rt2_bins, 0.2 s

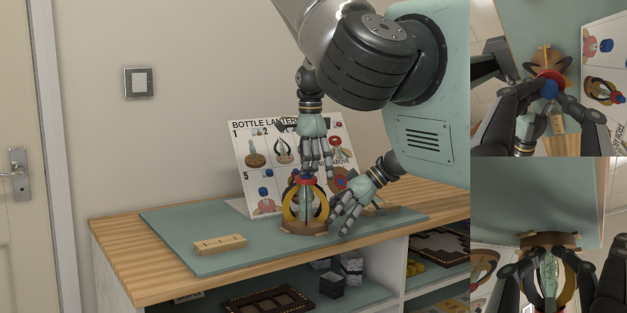R 480 -52 49, 40 67 -63, -87 50 -2, 7, tips 0 -13 145, 23 101 131, 0 12 147, -23 101 131. L 508 -12 176, 0 -1 -100, 96 -27 1, 20, tips 0 20 144, 23 -12 146, 0 -18 146, -23 -79 144. Base. Camera -399 685 458, 86 -46 -22, -47 -88 -1

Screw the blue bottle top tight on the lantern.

0 128 128 128 128 128 128 197 128 128 128 128 128 128 128 128 128 128 128 128 126 130 128 130 128 39 245 128 128 128 128 128 128 128 128 128 128 128 128 128 128 128
